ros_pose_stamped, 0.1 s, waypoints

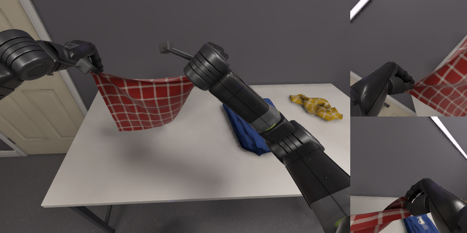R 564 -118 1223, 57 0 -82, 72 -48 50, 0, tips 15 42 122, 21 56 125, 4 57 125, -13 52 121, -28 55 109. L 568 228 1223, 47 -1 -88, -85 26 -45, 0, tips 14 -43 125, 24 -52 126, 4 -51 127, -13 -47 122, -27 -49 109. Base. Head -3 45. Camera 74 -3 1486, 71 -4 -71, -5 -100 0
right_pose: {position: {x: 0.5639, y: -0.1181, z: 1.2232}, orientation: {x: 0.820, y: 0.487, z: 0.258, w: 0.155}}
right_gripper: {position: 0.0000}
right_thumb: {thumb_x: 0.0148, thumb_y: 0.0420, thumb_z: 0.1222}
right_index: {index_x: 0.0208, index_y: 0.0564, index_z: 0.1248}
right_middle: {middle_x: 0.0040, middle_y: 0.0566, middle_z: 0.1250}
right_ring: {ring_x: -0.0128, ring_y: 0.0524, ring_z: 0.1215}
right_little: {little_x: -0.0281, little_y: 0.0549, little_z: 0.1094}
left_pose: {position: {x: 0.5677, y: 0.2275, z: 1.2230}, orientation: {x: -0.588, y: 0.772, z: -0.151, w: 0.189}}
left_gripper: {position: 0.0000}
left_thumb: {thumb_x: 0.0137, thumb_y: -0.0430, thumb_z: 0.1254}
left_index: {index_x: 0.0240, index_y: -0.0518, index_z: 0.1261}
left_middle: {middle_x: 0.0040, middle_y: -0.0510, middle_z: 0.1265}
left_ring: {ring_x: -0.0127, ring_y: -0.0469, ring_z: 0.1218}
left_little: {little_x: -0.0273, little_y: -0.0489, little_z: 0.1094}
base: {forward: 0.0000, left: 0.0000, turn_left: 0.000}
head: {pan: -0.051, tilt: 0.780}

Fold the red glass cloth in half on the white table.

right_pose: {position: {x: 0.5637, y: -0.1183, z: 1.2239}, orientation: {x: 0.820, y: 0.487, z: 0.258, w: 0.155}}
right_thumb: {thumb_x: 0.0163, thumb_y: 0.0495, thumb_z: 0.1195}
right_index: {index_x: 0.0204, index_y: 0.0510, index_z: 0.1226}
right_middle: {middle_x: 0.0042, middle_y: 0.0535, middle_z: 0.1238}
right_ring: {ring_x: -0.0128, ring_y: 0.0528, ring_z: 0.1215}
right_little: {little_x: -0.0279, little_y: 0.0553, little_z: 0.1094}
left_pose: {position: {x: 0.5672, y: 0.2274, z: 1.2224}, orientation: {x: -0.589, y: 0.771, z: -0.151, w: 0.189}}
left_thumb: {thumb_x: 0.0173, thumb_y: -0.0652, thumb_z: 0.1171}
left_index: {index_x: 0.0200, index_y: -0.0377, index_z: 0.1201}
left_middle: {middle_x: 0.0047, middle_y: -0.0436, middle_z: 0.1227}
left_ring: {ring_x: -0.0127, ring_y: -0.0472, ring_z: 0.1218}
left_little: {little_x: -0.0271, little_y: -0.0494, little_z: 0.1094}
base: {forward: 0.0000, left: 0.0003, turn_left: 0.000}
head: {pan: -0.049, tilt: 0.788}
